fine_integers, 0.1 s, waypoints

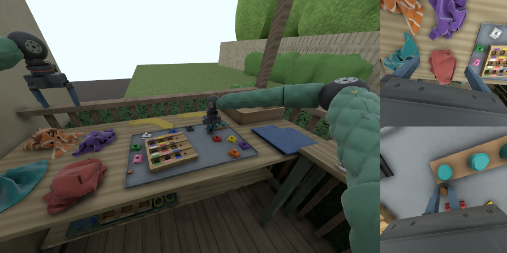R 833 -265 824, 0 0 -100, 7 -100 0, 21. L 739 451 1107, 0 0 -100, 0 -100 0, 110. Camera 146 -13 1315, 84 -14 -53, -16 -99 0
83265,-26462,82444,31388,1121,-20,2120,73916,45079,110715,31414,1,-30,11000

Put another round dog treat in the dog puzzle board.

82510,-25174,86235,31391,1121,-2,2100,73975,45056,110688,31421,-1,-13,11000
